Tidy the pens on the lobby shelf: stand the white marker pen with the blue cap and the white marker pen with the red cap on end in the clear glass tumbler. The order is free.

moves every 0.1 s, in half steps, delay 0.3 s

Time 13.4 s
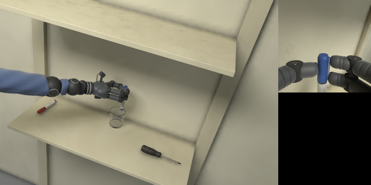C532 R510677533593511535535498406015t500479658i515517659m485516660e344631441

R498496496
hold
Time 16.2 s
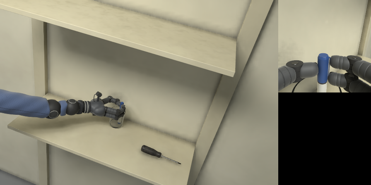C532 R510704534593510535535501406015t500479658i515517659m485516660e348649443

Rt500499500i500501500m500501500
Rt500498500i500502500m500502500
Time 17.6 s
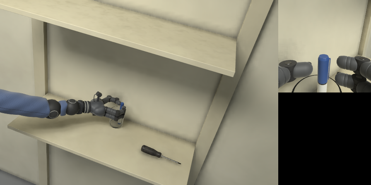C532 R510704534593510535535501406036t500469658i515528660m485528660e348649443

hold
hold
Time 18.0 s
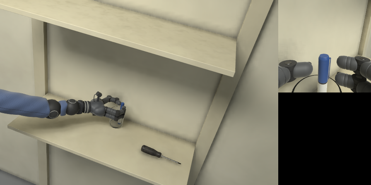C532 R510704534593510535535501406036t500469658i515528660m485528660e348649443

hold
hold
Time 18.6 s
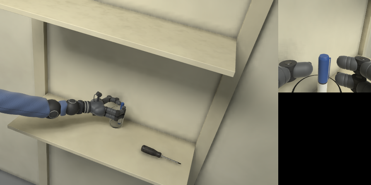C532 R510704534593510535535501406036t500469658i515528660m485528660e348649443

R471486489
R447480485
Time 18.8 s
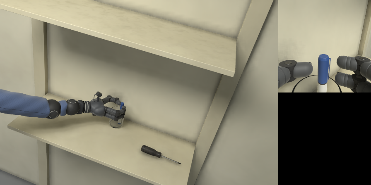C532 R510704534593510535535501406036t500469658i515528660m485528660e348649443

R430476481502500502500e450480477
R405476481511500511500e442450472
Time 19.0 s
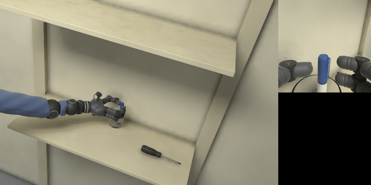C532 R509704533593510535535501406036t500469658i515528660m485528660e346648442

R393478481522502522500t500497500i500504500m500504500e445420468
R395480484533502535500t500492505i500510506m500510505
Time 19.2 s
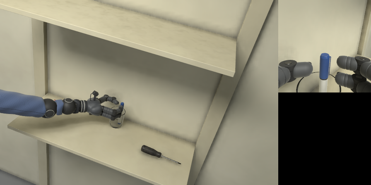C532 R500701532593510536536502407036t500469658i515528660m485528660e339645439

R403484486540504546500t500492506m500509505
R409486489545506553500
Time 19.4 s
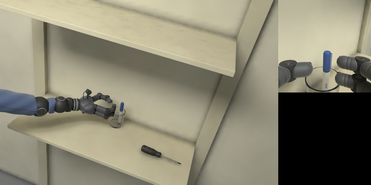C532 R492700530592513536536508407037t500469658i515529660m485529660e332636435

R410490493545510555500e505368472
R410490493543514556500t500499500e519364472
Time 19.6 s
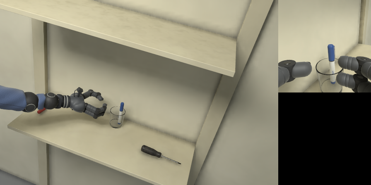C532 R481699529590521538533525409048t500464661i515535663m485535663e328624431

R410492493540516558500e529372473
R410494493538518558500e529388471
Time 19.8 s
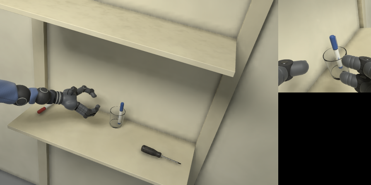C532 R471698528586531540524546414054t500461664i515538666m485538665e327610428

R410496495538522558500e517416472
R410496497534526558500e519428474
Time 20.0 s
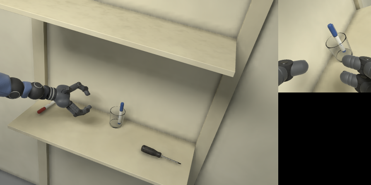C532 R459698527579544542504565424055t500461664i515538666m485538665e329595424

R412498497532528559500e517440476
R414502497530530559500e516452479
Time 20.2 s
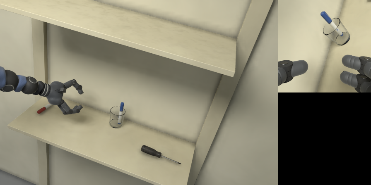C532 R451698527574551543490573432055t500460664i515538666m485538665e330586420

R418504500526532559500e519458486
R420504500524536561500e525462492
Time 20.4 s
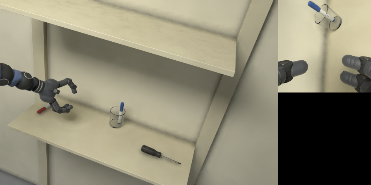C532 R442698527567560544468576444055t500460664i515538666m485538665e330579416

R424506500522538560500e528468499
R427510503518540560500e525482507
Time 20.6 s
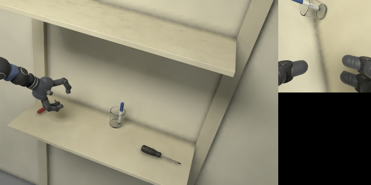C532 R432699527559568544447573458055t500460664i515538666m485538665e331574413

R429512505516542560500e523496512
R437516506512546559500e532502521
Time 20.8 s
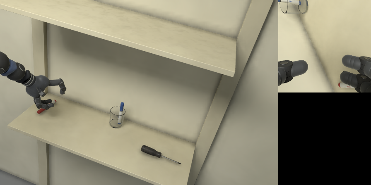C532 R422701528546577543423559477055t500460664i515538666m485538665e333570412

R445518505508548561500e533510529
R453520507504546559500e534522540
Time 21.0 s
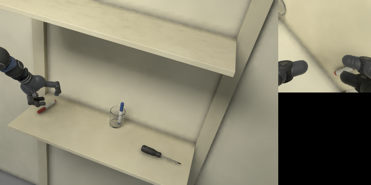C532 R414702528536583542410542493055t500460664i515538666m485538665e334569412

R459524508501544554500e534532544
R469530511498538544500e540534546
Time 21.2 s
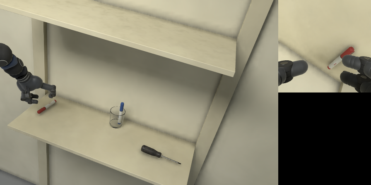C532 R409704529528587540404527507055t500460664i515538666m485538665e336569414

R481532512497530534500e552522545
R489528511498518522500
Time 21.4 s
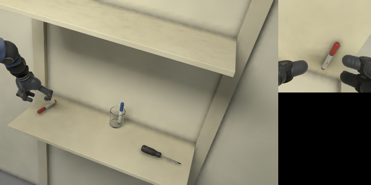C532 R402708530513592537404503528055t500460664i515538666m485538665e339572417

R497520506499508512500
R500510502
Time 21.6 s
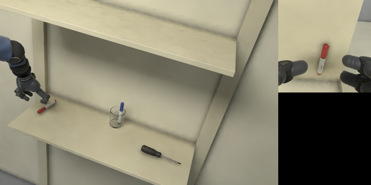C532 R400710531508593535407494537055t500460664i515538666m485538665e343574421

hold
hold
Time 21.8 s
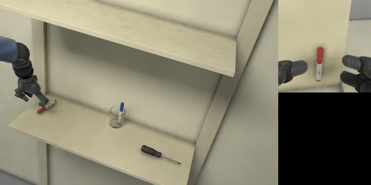C532 R399714533503594534410488542055t500460664i515538666m485538665e346574423

hold
R502502500t500502497i500496494m500496495
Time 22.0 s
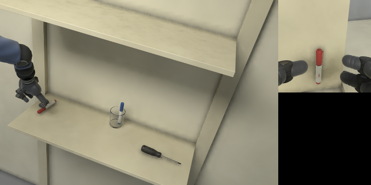C532 R399715533503594534410487542055t500460664i515538666m485538665e346574423

R504512504t500512495i500488494m500488495
R509524513t500502499i500500501m500499500
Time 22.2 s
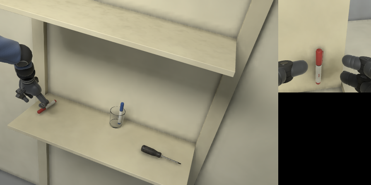C532 R399715533502594534410487542055t500460664i515538666m485538665e347574423

R512534519t500501500i500501502m500501501
R516540524502502500500t500501498i500495498m500495498
